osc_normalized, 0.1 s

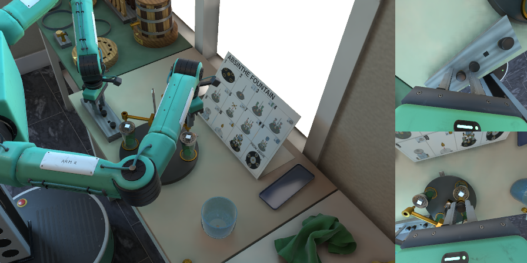R 635 -170 203, 0 0 -100, 21 -98 0, 22. L 377 138 49, 0 0 -100, -57 -82 0, 40. Base. Camera 361 -1007 1174, 23 61 -76, 94 -33 1

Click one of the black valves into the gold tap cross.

[0.000, 0.000, 0.000, 0.000, 0.000, 0.000, 0.26, 0.000, 0.000, 0.000, 0.000, 0.000, 0.000, 0.80, 0.000, 0.000, 0.000]
